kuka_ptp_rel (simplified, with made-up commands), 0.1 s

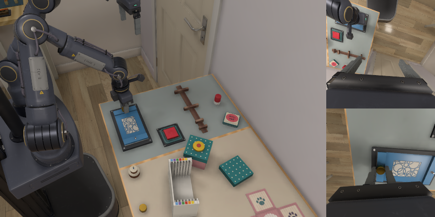R joints -69 54 -73 116 41 51 161, 387 -122 888, 1 0 -100, -5 -100 0, 25. L joints -34 45 -4 37 -15 109 28, 521 20 1177, 0 0 -100, 0 100 0, 110. Torso joints 480. Base. Camera 101 -877 1794, 35 55 -76, 84 -54 0

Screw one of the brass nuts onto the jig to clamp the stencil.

R: PTP_REL {A1 -0.44, A2 0.99, A3 -0.90, A4 0.10, A5 1.29, A6 0.62, A7 1.84}
R: GRIP(0.0)
L: PTP_REL {A1 0.01, A2 -0.04, A3 0.00, A4 0.13, A5 0.01, A6 -0.09, A7 0.01}
